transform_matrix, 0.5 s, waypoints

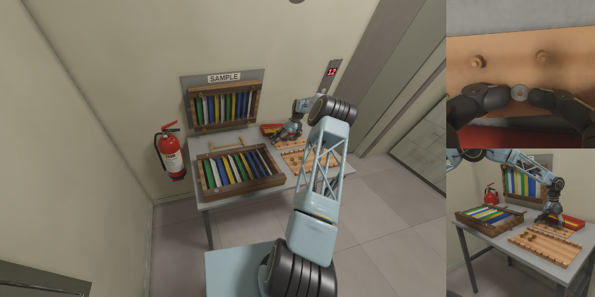R 834 -405 3, 0 0 -100, 2 100 0, 17, tips 0 -23 158, 30 124 157, 0 18 160, -30 121 160. Base. Camera 21 191 796, 71 -10 -70, -15 -99 0
matrix: -1.000 0.024 0.005 0.834 0.024 1.000 0.001 -0.405 -0.005 0.001 -1.000 0.003; gripper: 0.017; thumb: 0.000 -0.023 0.158; index: 0.030 0.124 0.157; middle: 0.000 0.018 0.160; ring: -0.030 0.121 0.160
base: 0.000 0.000 0.000

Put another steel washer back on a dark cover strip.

matrix: -1.000 0.024 0.005 0.835 0.024 1.000 0.002 -0.405 -0.005 0.002 -1.000 0.003; gripper: 0.000; thumb: 0.000 -0.020 0.157; index: 0.030 0.117 0.163; middle: 0.000 0.011 0.158; ring: -0.030 0.120 0.161
